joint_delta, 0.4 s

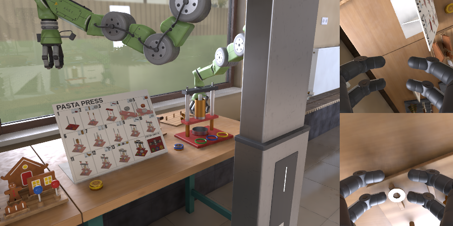R joints 15 33 24 16 155 86 60, 597 -331 13, 0 0 -100, 16 99 0, 30, tips 18 -23 130, 18 23 130, -18 23 130, -18 -23 130. L joints 35 36 68 12 65 -155 6, 531 511 384, -1 2 -100, -91 42 1, 29, tips 19 23 131, 18 -23 131, -18 -23 131, -18 23 130. Torso joints 831. Base. Camera -588 798 509, 76 -58 -28, -61 -79 -2

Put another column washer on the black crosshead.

R500499501500500500500488t500506500i500493500m500493500r500507500 L500500500500500500500501i500500500m500501500r500500500 B500500500
